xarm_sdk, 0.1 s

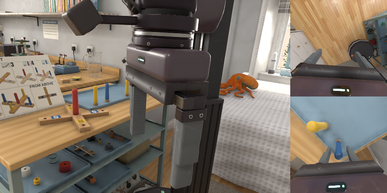R -44 -621 87, 0 0 -100, -3 -100 0, 52. L 374 519 284, 0 1 -100, 0 -100 -1, 110. Base. Camera 487 731 419, -39 -87 -29, -92 39 6
right.set_servo_cartesian([-44.1, -621.4, 86.7, -179.8, 0.0, -1.5])
right.set_gripper_position(401)
left.set_servo_cartesian([374.3, 519.0, 284.4, -179.6, 0.0, -0.1])
left.set_gripper_position(850)
base.move(0.0, 0.0, 0.0)

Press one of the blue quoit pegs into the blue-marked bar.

right.set_servo_cartesian([-43.3, -621.5, 59.2, -180.1, -0.1, -1.5])
right.set_gripper_position(323)
left.set_servo_cartesian([374.7, 518.7, 284.5, -179.6, -0.1, -0.1])
base.move(-0.1, 0.0, 0.0)
